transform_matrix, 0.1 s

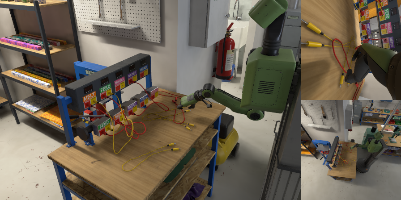R 453 -256 59, 28 -52 -81, 88 47 0, 20, tips 17 22 107, 17 71 107, 6 43 74, -10 40 66. Base. Camera 121 1077 855, 35 -81 -47, -93 -38 -3
matrix: -0.384 0.881 0.276 0.453 0.714 0.473 -0.516 -0.256 -0.585 -0.001 -0.811 0.059; gripper: 0.020; thumb: 0.017 0.022 0.107; index: 0.017 0.071 0.107; middle: 0.006 0.043 0.074; ring: -0.010 0.040 0.066
base: 0.000 0.000 0.000

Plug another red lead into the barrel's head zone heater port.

matrix: -0.343 0.905 0.254 0.452 0.749 0.426 -0.508 -0.266 -0.567 0.016 -0.823 0.063; gripper: 0.028; thumb: 0.016 0.014 0.109; index: 0.016 0.080 0.109; middle: 0.006 0.044 0.075; ring: -0.010 0.040 0.065
